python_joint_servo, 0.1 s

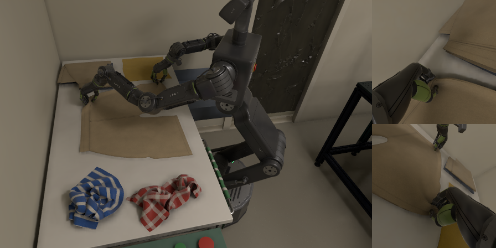R joints 47 45 -62 119 42 -67 34, 441 -104 814, 0 1 -100, 84 55 1, 6, tips 17 43 120, 21 62 124, 4 65 124, -12 62 122, -27 64 110. L joints 59 16 -41 55 21 -69 38, 694 210 813, 1 1 -100, -97 -24 -1, 4, tips 16 -43 120, 21 -62 124, 4 -63 124, -12 -63 122, -27 -64 110. Torso joints 366. Base. Camera -129 1203 1759, 21 -72 -66, -94 -34 6
right.servo_j([0.822, 0.787, -1.085, 2.083, 0.740, -1.170, 0.593])
right.gripper.move(0.006)
right.move_thumb(0.017, 0.043, 0.120)
right.move_index(0.021, 0.062, 0.124)
right.move_middle(0.004, 0.065, 0.124)
right.move_ring(-0.012, 0.062, 0.122)
right.move_little(-0.027, 0.064, 0.110)
left.servo_j([1.021, 0.279, -0.723, 0.960, 0.359, -1.199, 0.660])
left.gripper.move(0.004)
left.move_thumb(0.016, -0.043, 0.120)
left.move_index(0.021, -0.062, 0.124)
left.move_middle(0.004, -0.063, 0.124)
left.move_ring(-0.012, -0.063, 0.122)
left.move_little(-0.027, -0.064, 0.110)
torso.move(0.366)
base.move(0.000, 0.000, 0.000)

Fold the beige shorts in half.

right.servo_j([0.818, 0.786, -1.089, 2.078, 0.740, -1.171, 0.592])
right.gripper.move(0.009)
right.move_thumb(0.016, 0.036, 0.123)
right.move_middle(0.004, 0.064, 0.124)
left.servo_j([1.017, 0.277, -0.725, 0.953, 0.358, -1.196, 0.660])
left.gripper.move(0.011)
left.move_thumb(0.015, -0.036, 0.123)
left.move_index(0.021, -0.064, 0.125)
left.move_middle(0.004, -0.064, 0.125)
